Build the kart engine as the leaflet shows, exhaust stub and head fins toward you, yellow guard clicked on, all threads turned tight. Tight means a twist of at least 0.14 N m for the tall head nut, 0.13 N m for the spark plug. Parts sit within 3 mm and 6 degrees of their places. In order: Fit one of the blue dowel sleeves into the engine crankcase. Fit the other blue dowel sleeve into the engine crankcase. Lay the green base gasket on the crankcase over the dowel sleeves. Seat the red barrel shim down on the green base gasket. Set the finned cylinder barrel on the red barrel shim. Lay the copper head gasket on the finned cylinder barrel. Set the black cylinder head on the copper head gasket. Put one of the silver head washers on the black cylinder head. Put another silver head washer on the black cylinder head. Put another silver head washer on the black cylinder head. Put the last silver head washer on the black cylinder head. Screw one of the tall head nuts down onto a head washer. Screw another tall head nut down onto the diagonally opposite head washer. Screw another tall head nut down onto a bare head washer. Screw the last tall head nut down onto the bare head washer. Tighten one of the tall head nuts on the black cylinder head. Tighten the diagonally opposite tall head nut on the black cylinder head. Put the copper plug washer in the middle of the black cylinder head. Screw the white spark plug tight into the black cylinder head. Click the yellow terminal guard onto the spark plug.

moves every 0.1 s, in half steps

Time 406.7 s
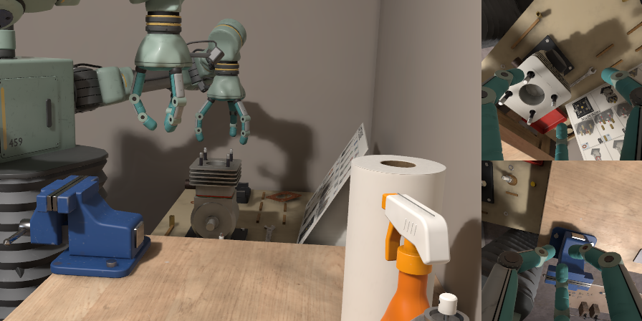C512 R467536498500600500464500407022t500481646i516510647m484510646e408486460 L493560609500600500530500595108t500565647i553470647m449471646e468524670

L531514583502536500500t500493500i490505500m511506500
L531516583502536498500t500492500i490506500m511506500
L531520583502536498500t500491500i490506500m510506500
L531522583503536497500t500491500i490506500m510506500
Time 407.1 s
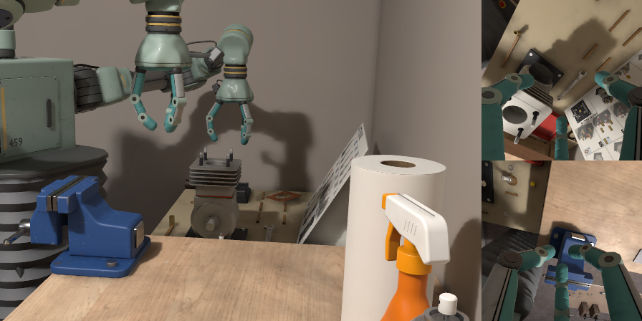C512 R467536498500600500463500407022t500481646i516510647m484510646e408486460 L498563622500600500548500588083t500555647i541476647m462478646e461526678

L530526581504536499500t500491500i490506500m510506500
L530528579503536497500t500491500i489506500m510506500
L529532578503536497500t500489500i489506500m510506500
L529536578503536497500t500488500i489507500m510506500
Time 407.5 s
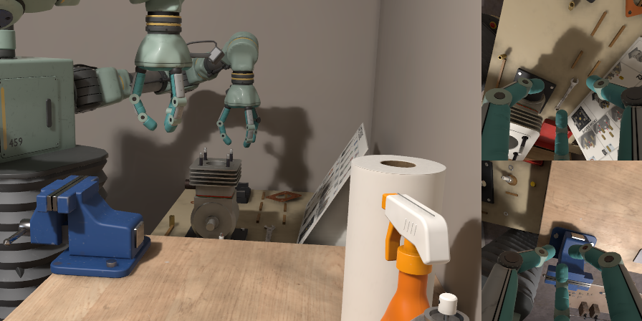C512 R467536498500600500463500407022t500481646i516510647m484510646e408486460 L503567635501600501564498577056t500543647i529483647m473485647e456529682

L527540576503534497500t500488500i489506500m506503500
L527542574503534497500t500487500i495503500m504503500
L527544574503534497500t500487500i496503500m503502500
L527544574503536497500t500497499i495503498m504502499
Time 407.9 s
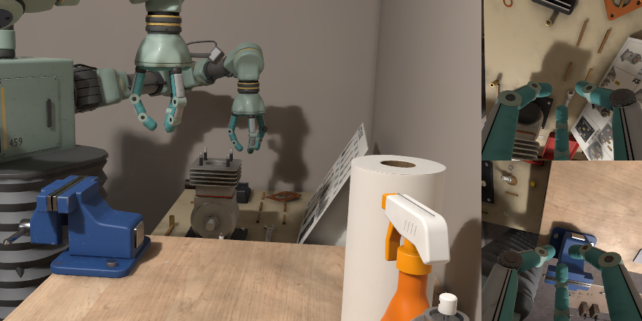C512 R467536498500600500463500407022t500481646i516510647m484510646e408486460 L508574647503600502577497564033t500527647i520488647m480489647e451531686

L526546572503536495500t500489495i483510492m517509492
L526546572503534495500t500497499i497502499m502501499
L526546570503534495500t500488497i490506495m510506495
L526546572503534495500t500502503i508495504m492496504
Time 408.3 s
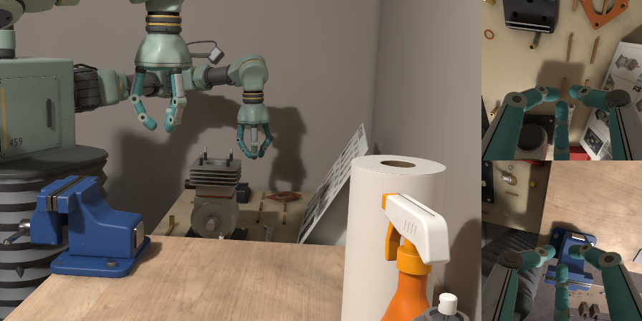C512 R467536498500600500463500407022t500481646i516510647m484510646e408486460 L513582658505600503587494548014t500519644i511494643m489493643e448533688

L526548572503534495500t500500501i501499501m500500501
L526548572503534495500t500504502i508495504m492496504
L526546572501534496500i505497502
L526546572501534496500
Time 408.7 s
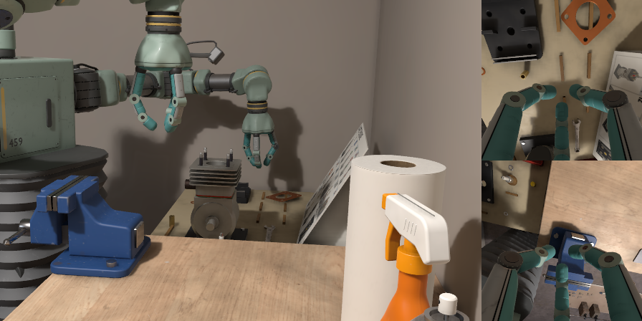C512 R467536498500600500463500407022t500481646i516510647m484510646e408486460 L517590669507600503595492531022t500520646i516491646m484491646e446534689

L526546572501534496500
L526548572503534495500
L526546572503534493500
L526546572501534496500
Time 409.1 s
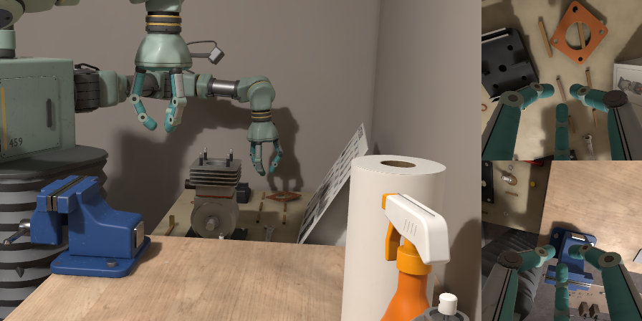C512 R467536498500600500463500407022t500481646i516510647m484510646e408486460 L522598681510600502599490513025t500521646i518490647m482490647e446534689

L526546570501534494500
L525548566501536496500
L522552561501534496500
L517554549501532496500
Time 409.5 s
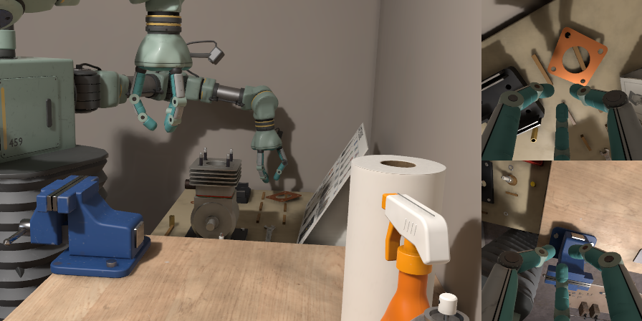C512 R467536498500600500463500407022t500481646i516510647m484510646e408486460 L526606691512599500599488494025t500521646i518490647m482490647e449535687

L512552534501528496500
L504536520
hold
L498504502500504500500
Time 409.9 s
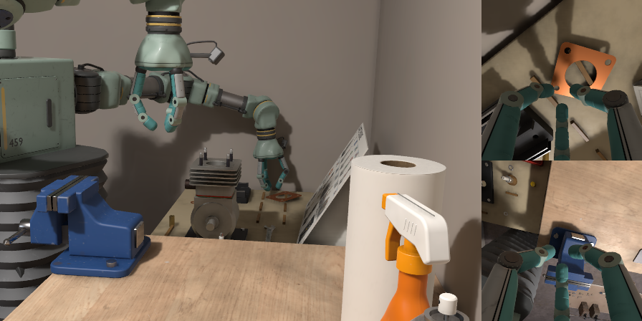C512 R467536498500600500463500407022t500481646i516510647m484510646e408486460 L528613696513599498598487482025t500521646i518490647m482490647e452537685

hold
L498496498
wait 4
L498494498
hold
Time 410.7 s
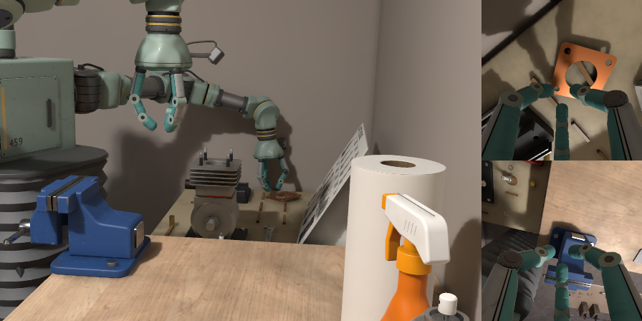C512 R467536498500600500463500407022t500481646i516510647m484510646e408486460 L528613696513599498597487482025t500521646i518490647m482490647e453537685

hold
hold
L495506497500492500500
L495518497500486498500
L495528497
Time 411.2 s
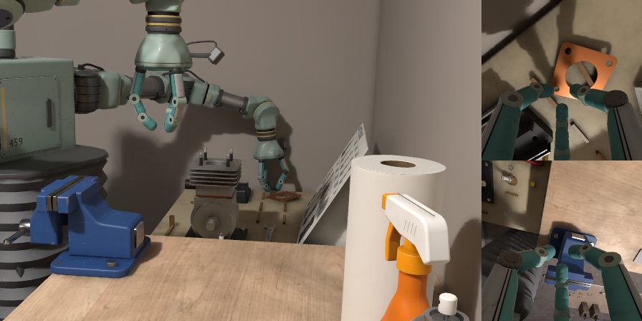C512 R467536498500600500463500407022t500481646i516510647m484510646e408486460 L528614696513599499598487485025t500521646i518490647m482490647e453537685

L496528499
L498524498500496500500
L498518498
L498510498
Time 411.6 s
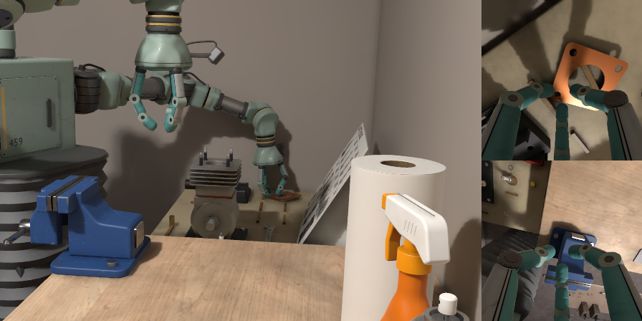C512 R467536498500600500463500407022t500481646i516510647m484510646e408486460 L528619696513599499598487488025t500521646i518490647m482490647e454538684

hold
hold
Lm500499500
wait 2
Lt500495500i496502500m504502500
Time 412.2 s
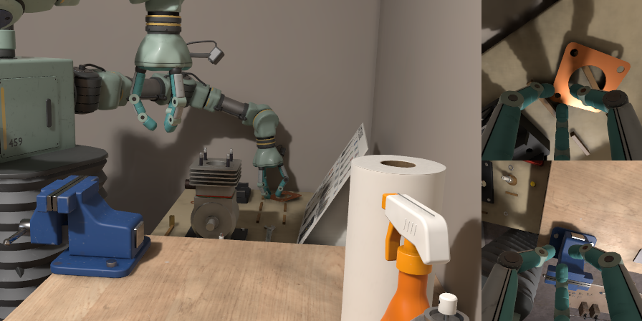C512 R467536498500600500463500407022t500481646i516510647m484510646e408486460 L528619696513599499598487489025t500521646i518490647m482491646e454538684

hold
Lt500495500i495502500m504502500
Lt500495500i495502500m500499500
L498500500t500495500i495502500
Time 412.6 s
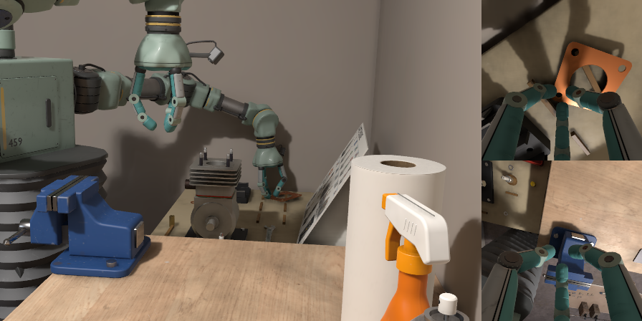C512 R467536498500600500463500407022t500481646i516510647m484510646e408486460 L528619696513599499598487489017t500514647i514492647m484491647e454538684

Lt500495500i494503499
Lt500501500i494504499
Lt500498499i497502498m501501499
Lt500492496i490507494m509505496
Lt500485493i483510489m516509491
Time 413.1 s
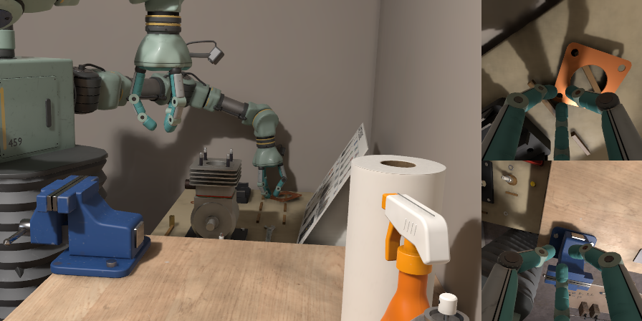C512 R467536498500600500463500407022t500481646i516510647m484510646e408486460 L528619696513599499598487489017t500514647i513492647m484491647e454538684

Lt500481490i478513485m521512487
hold
hold
Li478514486
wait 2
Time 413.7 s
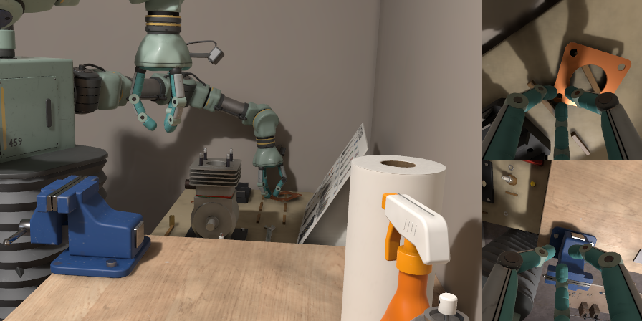C512 R467536498500600500463500407022t500481646i516510647m484510646e408486460 L528619696513599499598487488016t500513647i513491647m484491646e454538684

L498486498
L497470497
L494444491500502500500
L487420478500504500500
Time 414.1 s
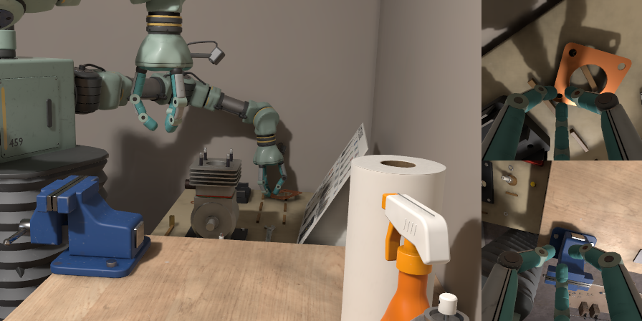C512 R467536498500600500463500407022t500481646i516510647m484510646e408486460 L528617696513599499598487488016t500513647i512491647m484491647e453537684

L472404449500512502500
L458400419501518504500
L446400393501524506500
L441402382501528506500
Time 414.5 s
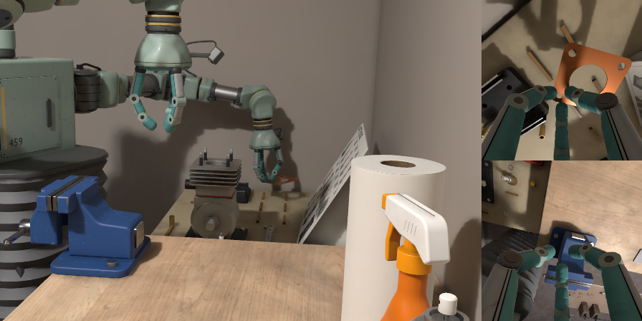C512 R467536498500600500463500407022t500481646i516510647m484510646e408486460 L523602686511599498597489481016t500513647i512491647m484491647e446535689

L438402376501530506500
L436402377501530506500
L436402375501528506500
L436402375502528508500
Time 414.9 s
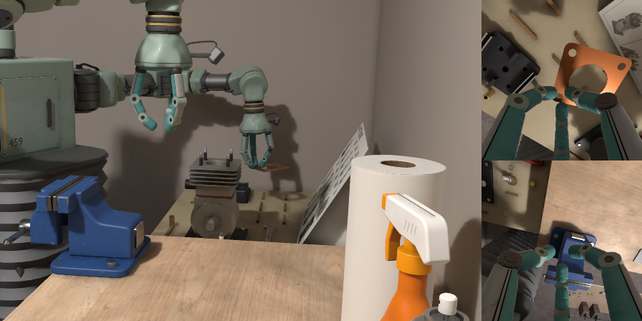C512 R467536498500600500463500407022t500481646i516510647m484510646e408486460 L514588667508600498593492465016t500513647i512491647m484491647e442533691

L436402375502528508500
L435404373502530508500
L435408373501530506500
L434414369503530505500
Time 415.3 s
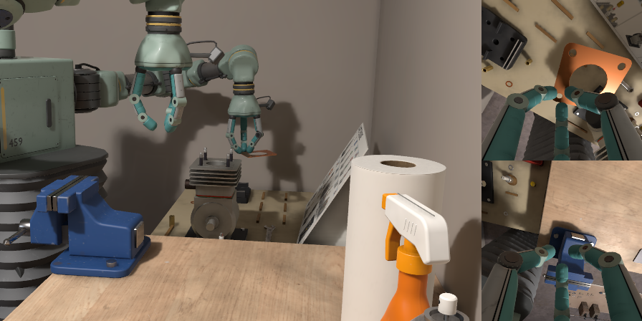C512 R467536498500600500463500407022t500481646i516510647m484510646e408486460 L504573647504600498587495451016t500513647i512491647m484491647e447532689

L431422366503530505500
L430432360503530505500e574476445
L427446356501530504500
L427458356501530504500
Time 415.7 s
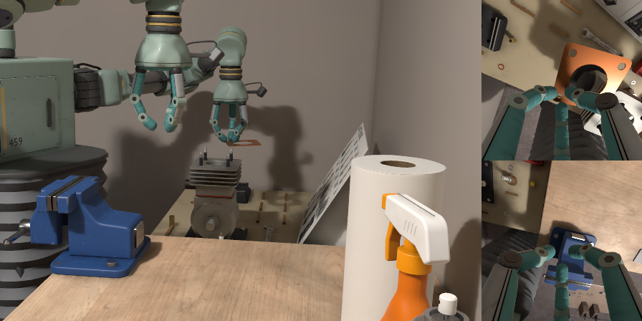C512 R467536498500600500463500407022t500481646i516510647m484510646e408486460 L494562626502600499578498438016t500513647i512491647m484491647e458529681

L427472363500530502500
L433484371498528502500
L443492392498522502500
L455498418498516502500
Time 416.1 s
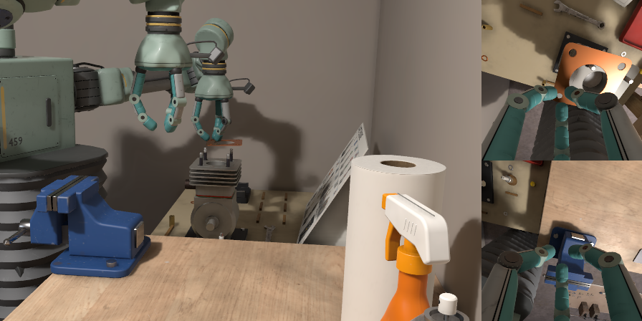C512 R467536498500600500463500407022t500481646i516510647m484510646e408486460 L484559605501600500568499426016t500513647i512491647m484491647e470526669

L470498449
hold
L492498490498502500500
hold
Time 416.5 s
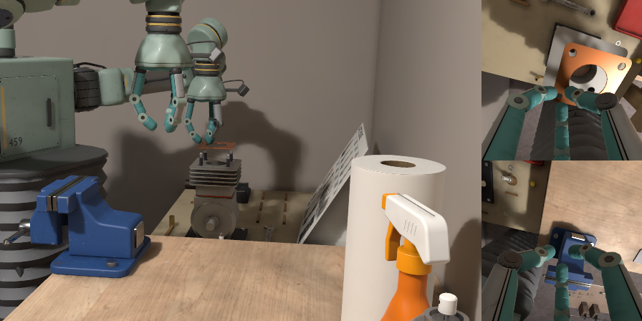C512 R467536498500600500463500407022t500481646i516510647m484510646e408486460 L481560599500600499565500424016t500513647i512491647m484491647e474526664

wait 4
L498496500
hold
hold
hold
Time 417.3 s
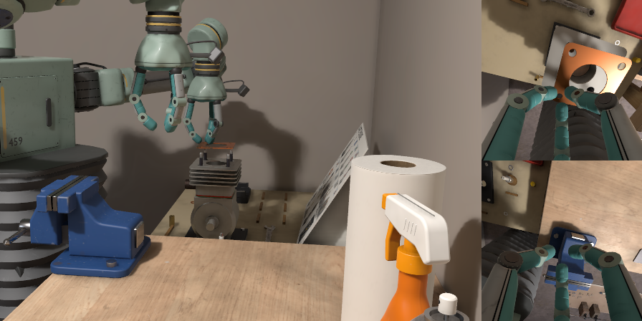C512 R467536498500600500463500407022t500481646i516510647m484510646e408486460 L481560599500600499565499424016t500513647i512491647m484491647e474526664

L498508500500504498500
L498518500500506498500
L498526502
L498526500
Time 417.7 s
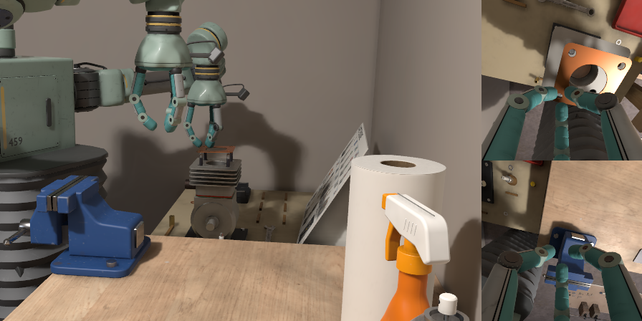C512 R467536498500600500463500407022t500481646i516510647m484510646e408486460 L481563599500600499563499422015t500513647i511491647m484490647e473527665

L498530500
L498536498
L498534498
L498530498
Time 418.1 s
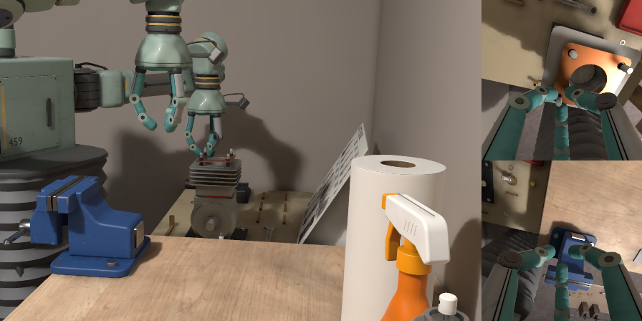C512 R467536498500600500463500407022t500481646i516510647m484510646e408486460 L481568599500600499563499422014t500513647i510491647m484490647e473530666

hold
hold
hold
hold
Lt500485492i483512488m519511489
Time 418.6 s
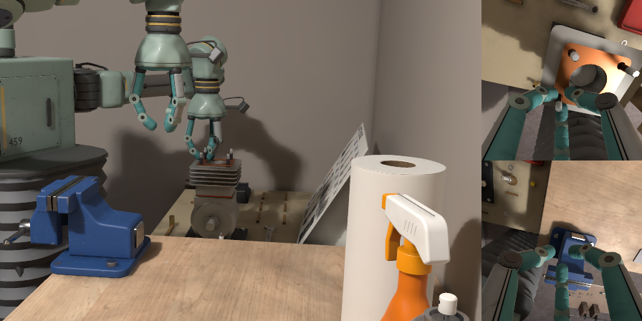C512 R467536498500600500463500407022t500481646i516510647m484510646e408486460 L481570599500600499563499422014t500513647i510491647m484490647e472531666

Lt500495496i494506494m510506494
Lt500507499i506499499m499500499
Lt500511500i510497500m495498500
L498498498t500511501i511496501m494497501
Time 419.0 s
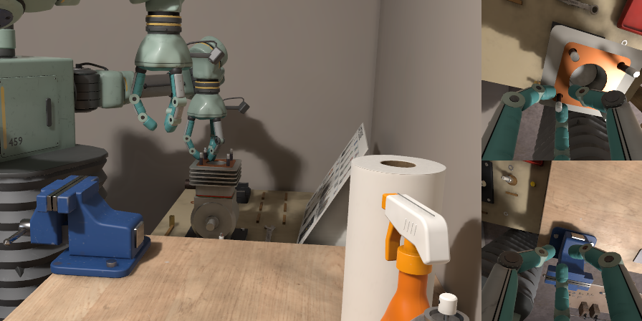C512 R467536498500600500463500407022t500481646i516510647m484510646e408486460 L481570599500600499563499422025t500521646i517490646m482490646e472531666

L498498498502500500500t500506501
Li503499500m498499500
hold
L496496501500500500500t500499500i499500500
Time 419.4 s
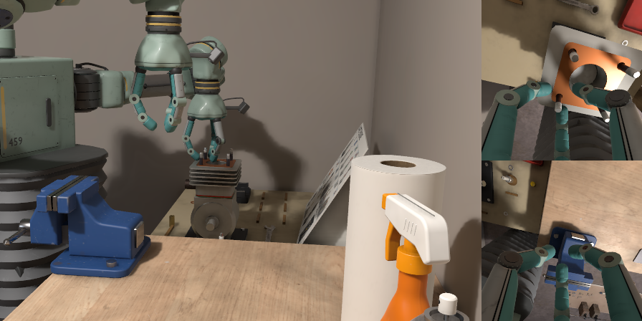C512 R467536498500600500463500407022t500481646i516510647m484510646e408486460 L481570599500600499563499422033t500525647i521488646m479488646e473531666

hold
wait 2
L498498498
hold
L498494498t500504500i503498500m497498500
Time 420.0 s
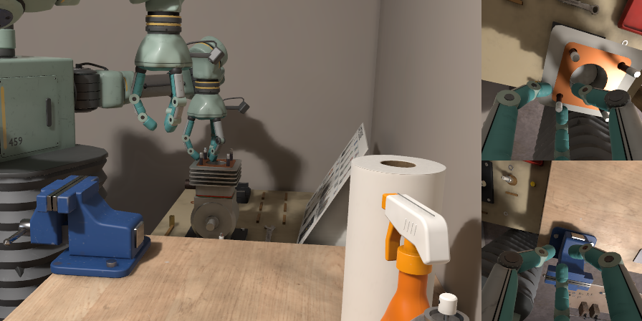C512 R467536498500600500463500407022t500481646i516510647m484510646e408486460 L481570599500600499563499422032t500524647i521488647m479488646e473531666

L498476498t500513500i511494500m489494500
L496454501t500520500i518490500m483490500
L498430509500494500500t500525500i522487500m478487500
L501422522500484500500t500526500i523486500m477486500
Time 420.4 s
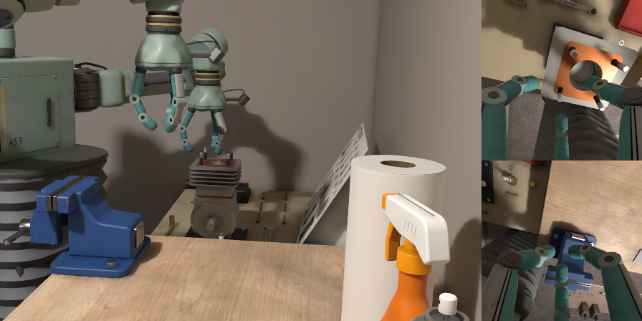C512 R467536498500600500463500407022t500481646i516510647m484510646e408486460 L481564600500600499564499423078t500548647i540477647m460477647e473528666

L506446544500470500500t500525500i524486500m476486500
L508482566500456500500t500526500i524486500m476486500
L509516580500446500500t500519500i520489499m480489499
L511532586500442500500
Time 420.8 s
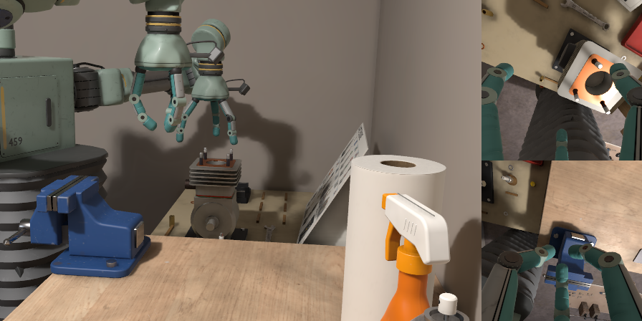C512 R467536498500600500463500407022t500481646i516510647m484510646e408486460 L483561610500600499579499439142t500578647i569460647m431460647e468527672

L513538585500442500500t500507499
L512540583502442500500m499499500
L512540583502442500500t500501499
L512540583502442500500t500499500
